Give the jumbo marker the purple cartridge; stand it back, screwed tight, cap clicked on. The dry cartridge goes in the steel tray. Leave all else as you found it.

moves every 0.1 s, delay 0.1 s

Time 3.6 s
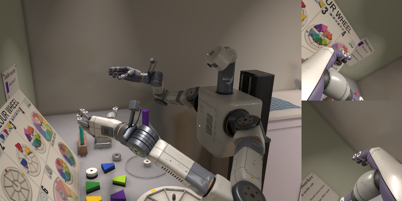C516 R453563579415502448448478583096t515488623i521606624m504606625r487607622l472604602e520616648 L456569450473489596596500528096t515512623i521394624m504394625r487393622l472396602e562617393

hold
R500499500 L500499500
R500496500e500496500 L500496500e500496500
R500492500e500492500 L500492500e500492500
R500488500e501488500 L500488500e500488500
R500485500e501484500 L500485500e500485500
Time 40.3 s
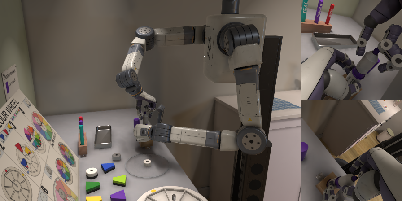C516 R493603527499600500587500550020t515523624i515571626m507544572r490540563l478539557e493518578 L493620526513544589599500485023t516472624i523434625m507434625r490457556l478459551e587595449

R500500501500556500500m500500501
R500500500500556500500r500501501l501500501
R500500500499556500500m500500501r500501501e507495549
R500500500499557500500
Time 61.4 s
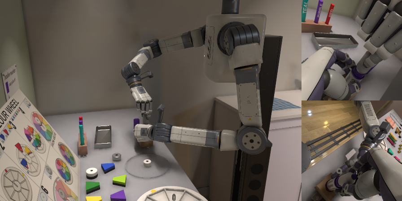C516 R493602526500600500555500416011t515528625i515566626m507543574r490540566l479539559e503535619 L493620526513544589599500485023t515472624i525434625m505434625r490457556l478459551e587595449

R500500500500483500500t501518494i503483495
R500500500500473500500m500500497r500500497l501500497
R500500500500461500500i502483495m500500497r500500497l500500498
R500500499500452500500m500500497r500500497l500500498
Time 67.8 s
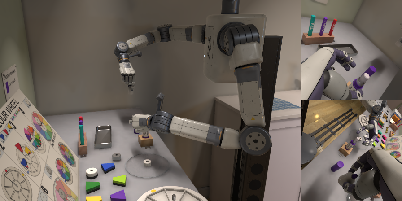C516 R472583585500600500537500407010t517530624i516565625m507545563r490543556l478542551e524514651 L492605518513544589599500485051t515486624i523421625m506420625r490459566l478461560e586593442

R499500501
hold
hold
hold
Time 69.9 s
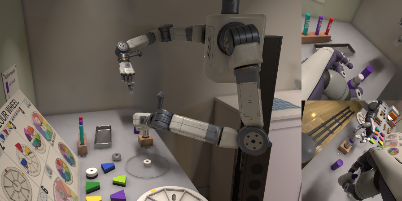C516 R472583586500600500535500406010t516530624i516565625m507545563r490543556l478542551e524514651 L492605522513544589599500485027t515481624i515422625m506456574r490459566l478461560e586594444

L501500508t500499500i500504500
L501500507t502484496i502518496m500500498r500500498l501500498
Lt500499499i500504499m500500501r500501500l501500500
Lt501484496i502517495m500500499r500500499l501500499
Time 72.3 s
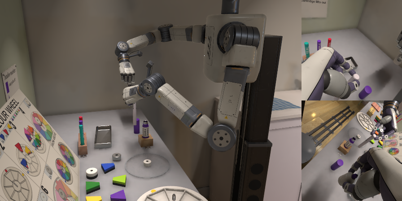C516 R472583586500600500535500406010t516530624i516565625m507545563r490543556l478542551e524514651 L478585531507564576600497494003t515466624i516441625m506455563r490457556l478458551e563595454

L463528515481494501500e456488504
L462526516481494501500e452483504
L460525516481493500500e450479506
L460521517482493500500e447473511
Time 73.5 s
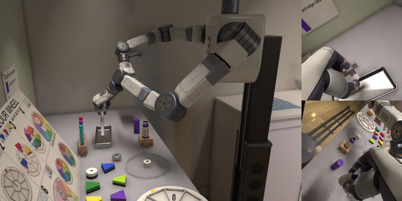C516 R472583586500600500535500406010t515530624i515564625m507545563r490543556l478542551e524514651 L439605545496597525599501515003t515466624i516441625m506455563r490457556l478458551e518574473

hold
hold
L500505501500499500500
L500511501
L499519502500499499500
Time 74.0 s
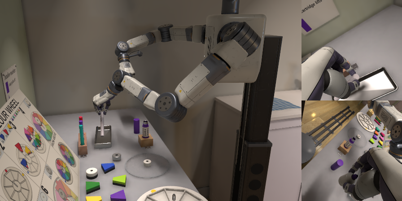C516 R472583586500600500535500406010t515530624i515564625m507545563r490543556l478542551e524514651 L439606545495597525599501515003t515466624i516441625m506455563r490457556l478458551e519575473

L499525503500498500500
L498526508
L498525512500499500500
L498524514e497496511
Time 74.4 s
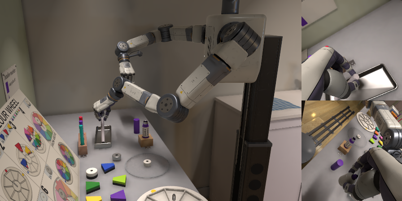C516 R472583586500600500535500406010t515530624i515564625m507545563r490543556l478542551e524514651 L438615547495597525599501517003t515466624i516441625m506455563r490457556l478458551e520576476

L498525513e493492507
L498523510e492491506
L498523507e494492506
L499521504e494493504
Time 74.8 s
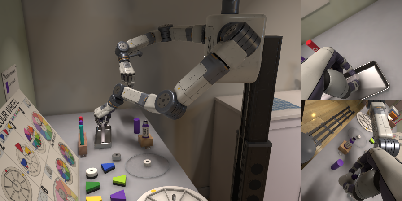C516 R472583586500600500535500406010t515530624i515564625m507545563r490543556l478542551e524514651 L437625552495597525598500518003t515466623i516441625m506455563r490457556l478458551e518574481

L500518503e494494503
L499514503t501493498i501507498e495495503
L500511502e497496503
Rt503518495i503484495 L501509501t499504503i499497503m500501511r500503510l501503509
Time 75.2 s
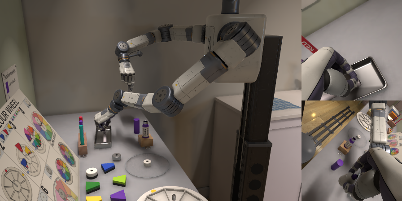C516 R472583586500600500535500406010t515530624i515564625m507545563r490543556l478542551e524514651 L437632554495597525598501518000t516458621i517447623m506455563r490457556l478458551e516571482

Lt499502503i499497503
Lt500500502i500500502
Lt500497501i501504500r500500503
Lt500496499i501505498
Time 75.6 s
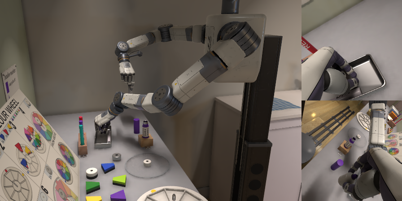C516 R472583586500600500535500406010t516530625i516564625m507545563r490543556l478542551e524514651 L437634554495597525598500518000t515460624i516445626m506457573r490460565l479461559e516571483

Lt501489496i502512496m500500498r500500498l500500498
Lt501491496i501509496
Lt500500499i500500499m500500499r500500499l500500499
Lt500511500i499489500m500500501r500500501l501500501
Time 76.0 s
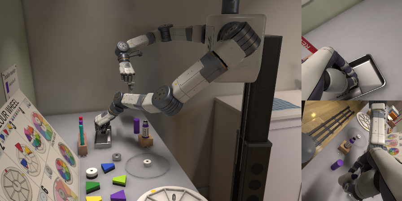C516 R472583586500600500535500406010t516530625i516564625m507545563r490543556l478542551e524514651 L437635554495597525598500518000t515458624i517448626m506456572r490460564l478461558e516571483

Lt500515500i498485500m500500502r500500502
hold
Li499493500
Lt500505501
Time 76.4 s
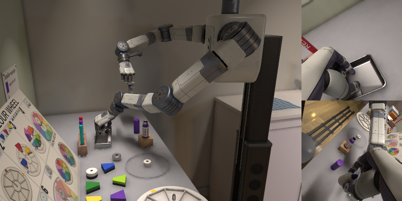C516 R472583586500600500535500406010t516530625i516564625m507545563r490543556l478542551e524514651 L437634554495597525598500518008t515470624i515437625m506456574r490460566l479461559e516571483

Lt500506501i500495501
L500498500t500507501i500494501
L500494500i499493501
L499486500t499508502i499493501e492492491
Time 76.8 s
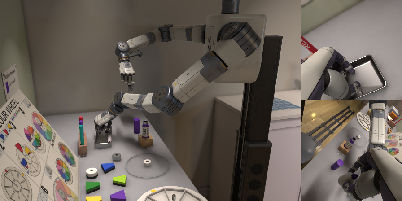C516 R472583586500600500535500406010t516530625i516564625m507545563r490543556l478542551e524514651 L437634554495597525598500518009t516470623i516436625m506456574r490460566l479461559e516571483

L499476498501501500500t499507502i499494501e488489485
L497466493503502500500t500503501i500499500e489490476
L493461484507505499500t500498500i500502500e492491466
L490458476510508499500t500496499i500503499e493491457
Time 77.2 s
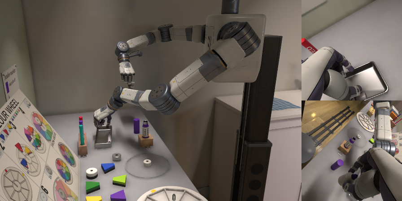C516 R472583586500600500535500406010t516530625i516564625m507545563r490543556l478542551e524514651 L436625553495596527599500516020t515478625i515429626m506456574r490460566l479461559e512567477

L487457470513510499500e495489453
L485461467514511499500e499491456
L483464465515511499500t500499500e501490460
L483471463515512498500e502489464
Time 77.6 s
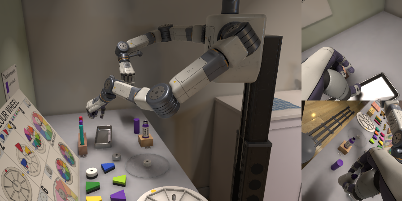C516 R472583586500600500535500406010t516530625i516564625m507545563r490543556l478542551e524514651 L432608542501590543600498503015t515474624i515432625m506456574r490460566l479461559e510563458

L481479459515512498500
L480489456515511499500
L478497455515510499500
L480503458513509499500
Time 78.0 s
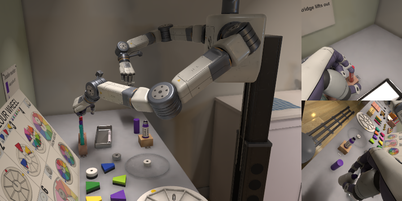C516 R472583586500600500535500406010t516530625i516564625m507545563r490543556l478542551e524514651 L425598526511579560599497486014t515474625i515432625m506456574r490460566l479461559e511559446

L483505465511508500500
L489504475508507500500
L493503484505505500500
L496501491503502500500
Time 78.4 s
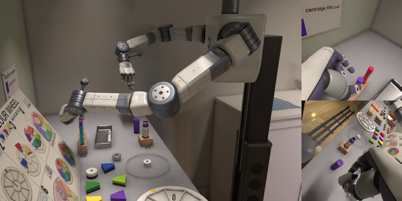C516 R472583586500600500535500406010t516530625i516564625m507545563r490543556l478542551e524514651 L418599511519569570597499475014t515474625i515432625m506456574r490460566l479461559e510559448

hold
hold
hold
L501502504
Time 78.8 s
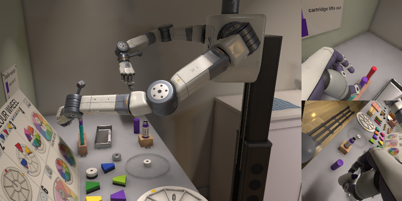C516 R472583586500600500535500406010t516530625i516564625m507545563r490543556l478542551e524514651 L417599509520567572596500473014t515474625i515432625m506456574r490460566l479461559e509558449

L502502508
L504504516
L505506521
L505512519
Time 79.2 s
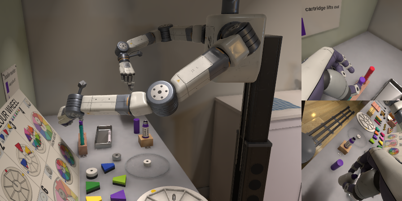C516 R472583586500600500535500406010t516530625i516564625m507545563r490543556l478542551e524514651 L417600512520567571596500473014t515474625i515432625m506456574r490460566l479461559e509559450

L503516513
L501515506
L500511502
hold
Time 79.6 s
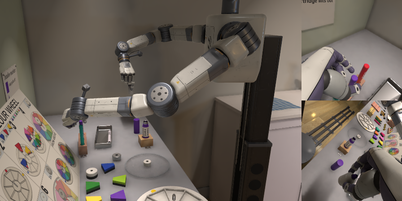C516 R472583586500600500535500406010t516530625i516564625m507545563r490543556l478542551e524514651 L419605518520567572596500473014t515474625i515432625m506456574r490460566l479461559e510561454

hold
hold
L500500499
Lt500495500i500503501
hold
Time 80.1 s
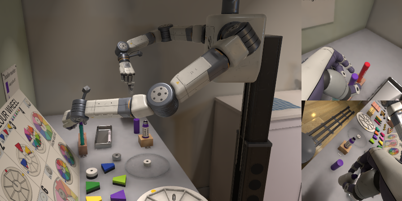C516 R472583586500600500535500406010t516530625i516564625m507545563r490543556l478542551e524514651 L419607518520567571596500473014t515474625i515432625m506456574r490460566l479461559e510562455

Lt500495500i500505500
Lt500495500i500507500
Lt500495500i500507500
Lt500495500i501506500
